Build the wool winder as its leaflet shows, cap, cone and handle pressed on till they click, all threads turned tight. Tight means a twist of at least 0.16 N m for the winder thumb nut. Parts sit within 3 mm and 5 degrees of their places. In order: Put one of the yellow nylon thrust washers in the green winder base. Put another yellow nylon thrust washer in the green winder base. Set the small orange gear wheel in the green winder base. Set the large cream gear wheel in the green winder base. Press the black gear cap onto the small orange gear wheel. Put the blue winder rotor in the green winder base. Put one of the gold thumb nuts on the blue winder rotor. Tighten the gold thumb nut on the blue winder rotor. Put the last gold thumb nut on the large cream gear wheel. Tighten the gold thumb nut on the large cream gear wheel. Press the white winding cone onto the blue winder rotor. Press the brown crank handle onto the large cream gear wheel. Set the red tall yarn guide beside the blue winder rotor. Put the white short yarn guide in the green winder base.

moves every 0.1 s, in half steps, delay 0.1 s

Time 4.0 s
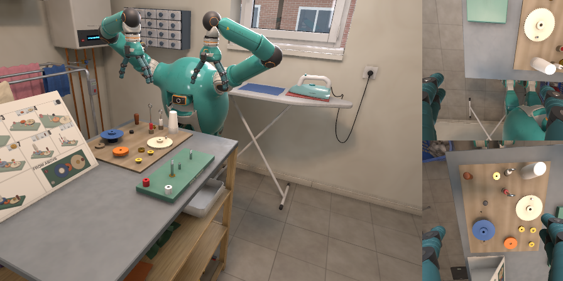C525 R422566545500600500591500459126t500425646i512574647m488574647e379527602 L502564531499600500409499540126t500575645i512426647m488426647e567537551

hold
R500494500e497506494 L500494500
R500482502e492514483 L500482502e497498492
R502466502498500500500e491510479 L500468502e496490485
R500454502e496498479 L502456502498500500500e497476490
R502444502e506486483 L502444502498500502500e495466495
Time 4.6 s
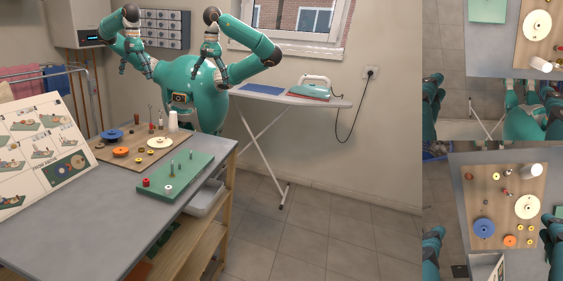C525 R422560545500600499591500459126t500425646i512574647m488574647e378528600 L502558531499600499409499540126t500575645i512426647m488426647e566536549

R502446502500500502500e510482487 L501446504e494464497
R502450502e511474493 L502450502e498456504
R502450502e510468499 L500452502498500500500e499450508
R500450502498500500500e512466503 L500450502e501450510
R500452502e513462508 L502452502e501452510
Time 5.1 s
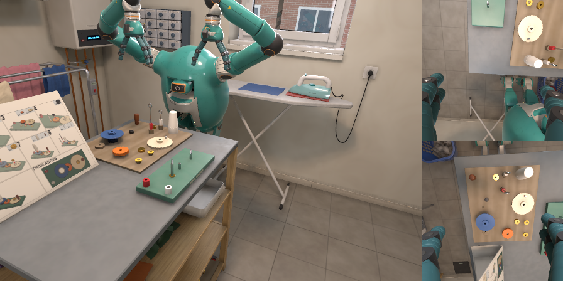C525 R422545546499600499591500459126t500425646i512574647m488574647e380522597 L503544532498600498408499540126t500575645i512426647m488426647e565525550

R502456502e517458512 L500456502e499456510
R502458500e520456517 L500458500e499456512
R498464498e524458517 L500462498e496460514
R499476496502500500500e526464519 L499474496502500500500e496464514
R497494492504500499500e524476515 L495492493e494474513
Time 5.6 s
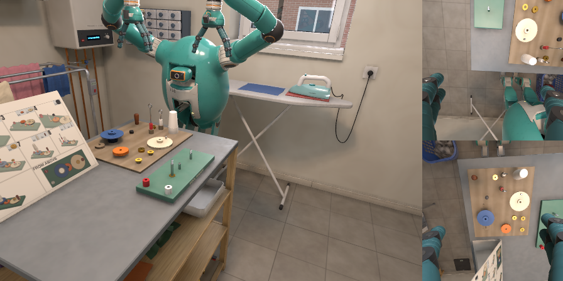C525 R422533546499600498591500459126t500425646i512574647m488574647e385511601 L503532532498600498408499540126t500575645i512426647m488426647e565512553

R495508489e513496506 L495506489502500498500
R497512494 L497508492502500498500
R498504498500500500500
L502494502
hold
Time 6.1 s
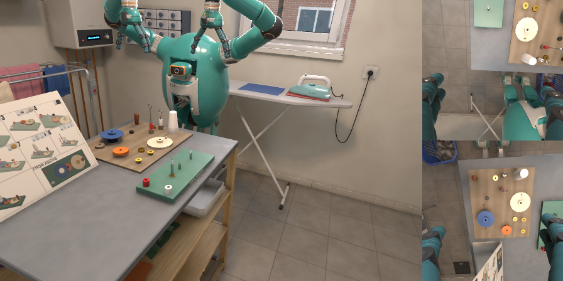C525 R422535544500600501591500459126t500425646i512574647m488574647e388509602 L502533530500600500409499540126t500575645i512426647m488426647e563509554

hold
B500502500
B499504499
B499506498
B499509498
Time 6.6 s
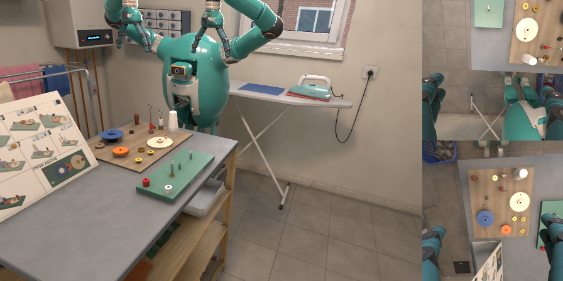C525 R422534545500600500591500458126t500425646i512574647m488574647e389509602 L503532530499600500409500541126t500575645i512426647m488426647e564509554

B498512497
B497515496
B497517496
B497520495
B497522495
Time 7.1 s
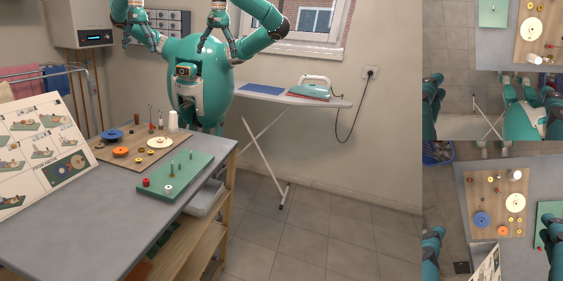C525 R429534544500600500590500457126t500425646i512574647m488574647e395509602 L509532528499600500409500542126t500575645i512426647m488426647e570509551

B497524494
B496525494
B496527493
B496529492
B495532492
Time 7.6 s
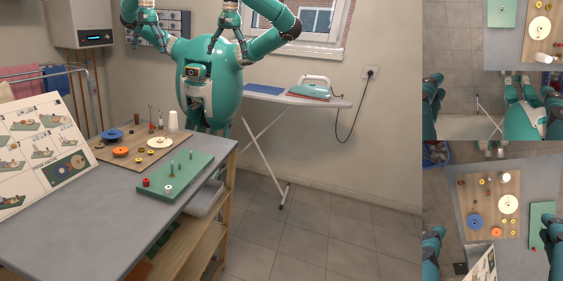C525 R439534541500600500589500455126t500425646i512574647m488574647e407509600 L519532524499600500410500544126t500575645i512426647m488426647e581509546

B495534492
B495535492
B495536491
B494537490
B494537490
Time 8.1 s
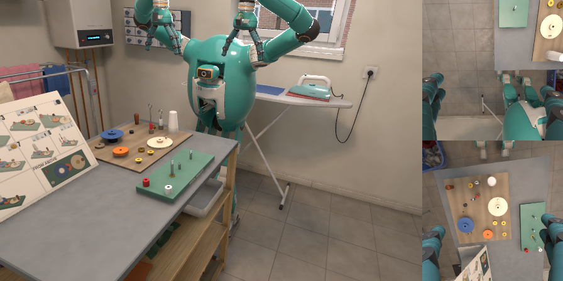C525 R454534537500600500588500452126t500425646i512574647m488574647e423509597 L533532517499600500412500547126t500575645i512426647m488426647e595509537

B494539491
B494540491
B494540490
B494540490
B494540490
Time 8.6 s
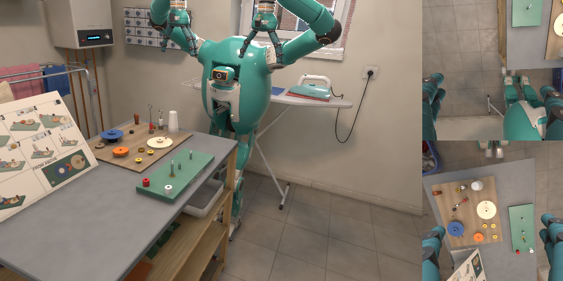C525 R471534532500600500586500449126t500425646i512574647m488574647e442509593 L549532509499600500413499550126t500575645i512426647m488426647e612509527

B495539490
B495539490
B494539490
B494538490
B494538490
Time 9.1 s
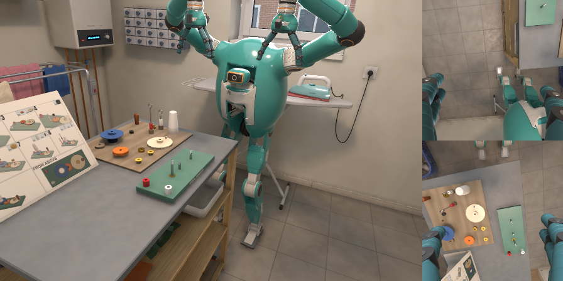C525 R487534526500600500584500446126t500425646i512574647m488574647e461509588 L565532500499600500415500553126t500575645i512426647m488426647e628509516

B494537491
B495536492
B495534492
B495532492
B495531492
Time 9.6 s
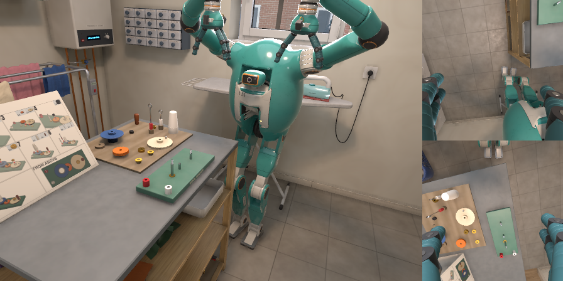C525 R502534520500600500582500443126t500425646i512574647m488574647e478509583 L579532492499600500417499556126t500575645i512426647m488426647e642509505

B496529492
B496527493
B496526494
B496524494
B497521495
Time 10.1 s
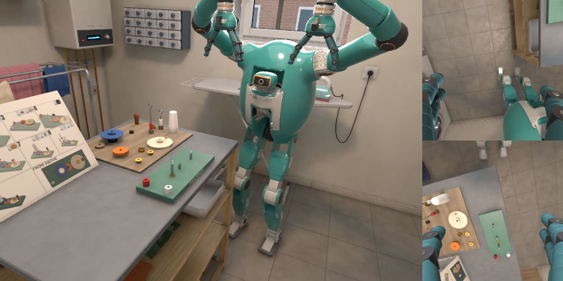C525 R513534515500600500581500441126t500425646i512574647m488574647e491509579 L589532485499600500419499558126t500575645i512426647m488426647e654509496

B497519496
B498516496
B498514496
B498511497
B499509498
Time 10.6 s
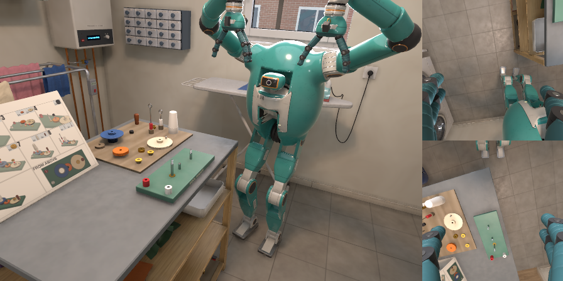C525 R520534512500600500580500440126t500425646i512574647m488574647e500509576 L596532481499600500420499560126t500575645i512426647m488426647e660509491

B499506499
B499504499
hold
B502503499
B505508498
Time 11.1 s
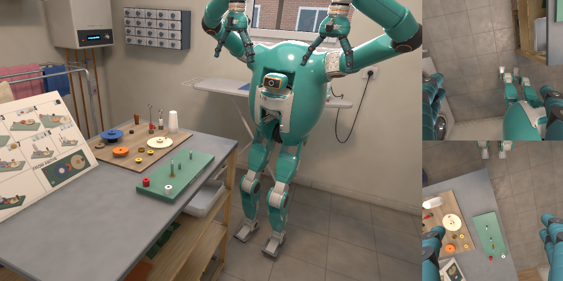C525 R522534511500600500579500439126t500425646i512574647m488574647e502509575 L597532480499600500420499560126t500575645i512426647m488426647e663509489

B508514496
B511519494
B513523493
B515526492
B516529491
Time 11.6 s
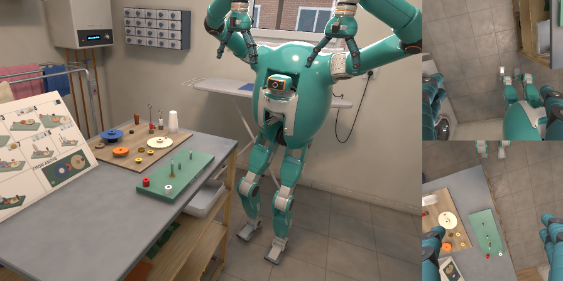C525 R525534503500600500578500438126t500425646i512574647m488574647e505509568 L599532470499600500421500561126t500575645i512426647m488426647e664509479

B518532491
B519534490
B520536489
B521536489
B521537489
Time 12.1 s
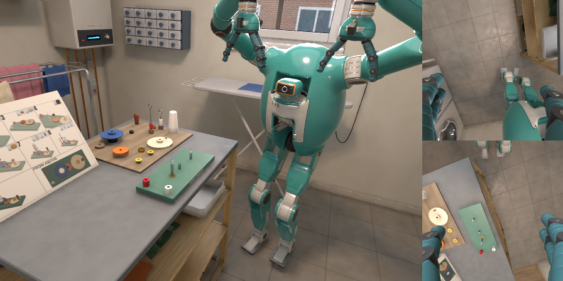C525 R529534487500600500576500435126t500425646i512574647m488574647e512509553 L602532450499600500424500564126t500575645i512426647m488426647e668509458

B520536490
B520534490
B519532490
B517530491
B515527492
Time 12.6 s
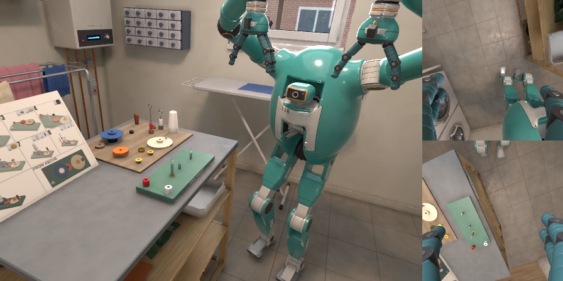C525 R533534469500600500573500432126t500425646i512574647m488574647e519508536 L604532430499600500426499567126t500575645i512426647m488426647e670509435

B513523493
B511520494
B508515496
B505510497
B503505499
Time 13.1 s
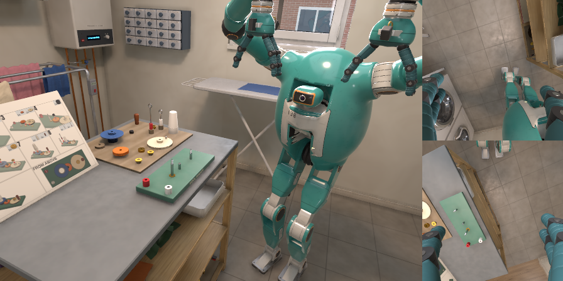C525 R535534459500600500572500430126t500425646i512574647m488574647e522508525 L606532418499600500428499569126t500575645i512426647m488426647e672509421

B505502499
B513503497
B526506494
B539510491
B549513489
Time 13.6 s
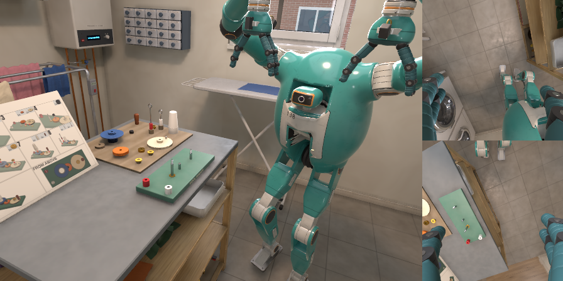C525 R531533454500600500571500429126t500425646i512574647m488574647e520508520 L601531413499600499429500570126t500575645i512426647m488426647e668509414

B556514487
B560514486
B560514486
B558514487
B552513488
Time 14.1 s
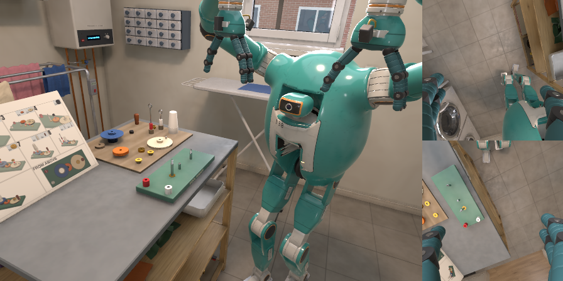C525 R509534430500600500567500426126t500425646i512574647m488574647e503508499 L577532385499600500432499574126t500575645i512426647m488426647e646509386

B544511490
B533508492
B521505495
hold
hold
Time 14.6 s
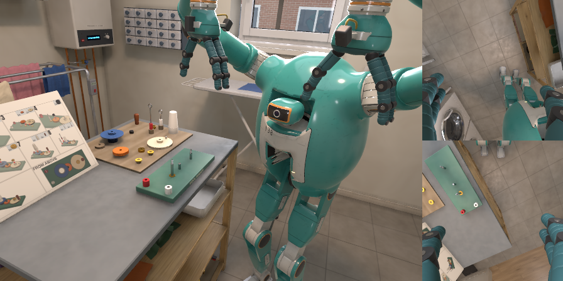C525 R495534416500600500565500424126t500425646i512574647m488574647e490508484 L562532369499600500434499576126t500575645i512426647m488426647e629509366

hold
hold
hold
hold
hold
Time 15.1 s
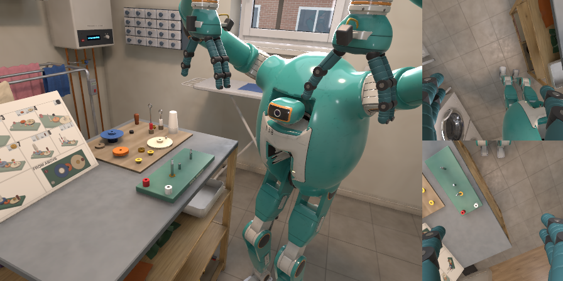C525 R496534417500600500565500424126t500425646i512574647m488574647e490509484 L563532370499600500434499575126t500575645i512426647m488426647e629509366

hold
hold
hold
hold
hold
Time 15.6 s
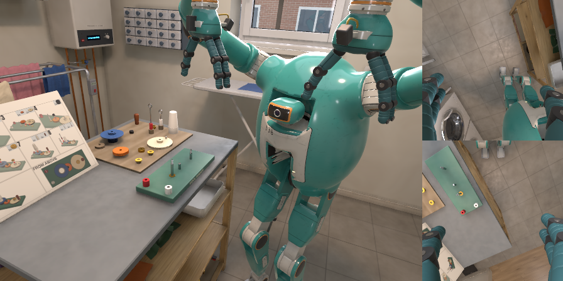C525 R496534417500600500565500424126t500425646i512574647m488574647e490508484 L563532370499600500434499575126t500575645i512426647m488426647e629509366

hold
hold
hold
hold
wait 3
R491500511500496500500t500504500i500496500m500496500e494494515
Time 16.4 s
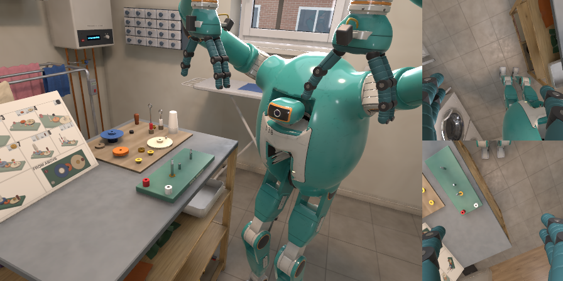C525 R496534417500600500565500424126t500425646i512574647m488574647e490509484 L563532370499600500434499575126t500575645i512426647m488426647e629509366

R477500523500490500500t500512500i500488500m500488500e486486533
R459500541500484500500e477478554
R443504557500480500500t500510499i500490499m500490499e471476569
R429504570500474500500t500507499i500489499m500489499e472476583
R424510575500470500500t500506500i500489500m500489500e475480588
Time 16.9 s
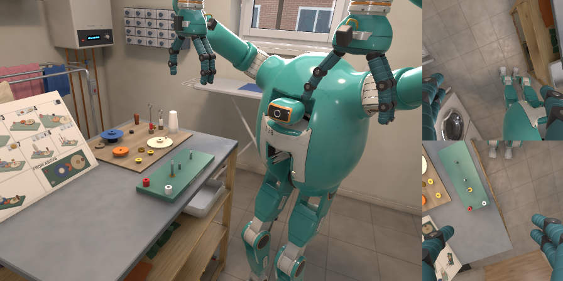C525 R486535428500600500575500433104t500439646i512559647m488559647e486504495 L563532370499600500434499575126t500575645i512426647m488426647e629509366

R422520577500470500500t500506500i500488500m500488500e472498583
R424524575500472500500t500506500i500487496m500487496e468518577
R425530573500472500500t500508500i500488493m500488493e469528571
R425538573500472500500t500508500i500486486m500486486e473528569
R427546572500472500500t500509498i500488487m500488487e478532568
